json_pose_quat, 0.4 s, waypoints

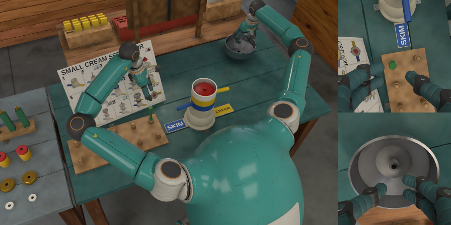R 635 -532 115, 23 -8 -97, 33 94 0, 22, tips 0 -20 146, 12 19 147, -12 19 147. L 477 93 208, -9 -24 -97, -94 35 0, 30, tips 0 24 146, 12 -23 146, -12 -23 147. Base. Camera -264 448 1174, 51 -31 -80, -50 -87 2
{"right": {"position": [0.635, -0.532, 0.115], "rotation": [0.123, 0.167, 0.978, -0.022], "gripper": 0.022, "thumb": [0.000, -0.020, 0.146], "index": [0.012, 0.019, 0.147], "middle": [-0.012, 0.019, 0.147]}, "left": {"position": [0.477, 0.093, 0.208], "rotation": [0.108, 0.567, -0.813, 0.073], "gripper": 0.030, "thumb": [0.000, 0.024, 0.146], "index": [0.012, -0.023, 0.146], "middle": [-0.012, -0.023, 0.147]}, "base": [0.000, 0.000, 0.000]}

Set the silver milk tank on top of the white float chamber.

{"right": {"position": [0.638, -0.534, 0.113], "rotation": [0.127, 0.165, 0.978, -0.023], "gripper": 0.023, "index": [0.012, 0.020, 0.147], "middle": [-0.012, 0.020, 0.147]}, "left": {"position": [0.477, 0.093, 0.209], "thumb": [0.000, 0.025, 0.145]}}
